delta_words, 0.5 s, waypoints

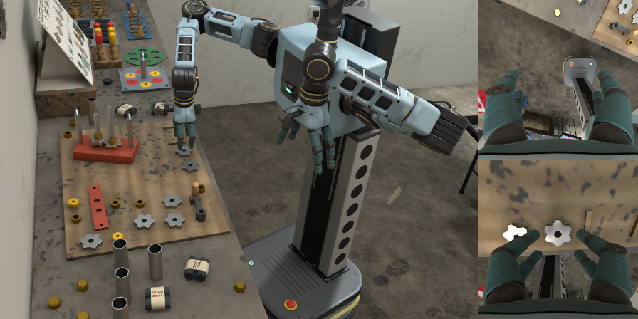R -121 982 1442, 0 100 0, -24 0 97, 53, tips 19 -35 131, 19 34 131, -19 34 131, -19 -35 131. L 190 688 984, 0 100 0, -58 0 81, 112, tips 19 66 131, 19 -66 131, -19 -66 131, -19 66 131. Base. Camera 1051, 4 59 81, 100 -6 0

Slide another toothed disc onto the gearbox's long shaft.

R left 2 down 28 near 1 ccw 1 open 1t500500500i500500500m500500500r500501500 B500500500
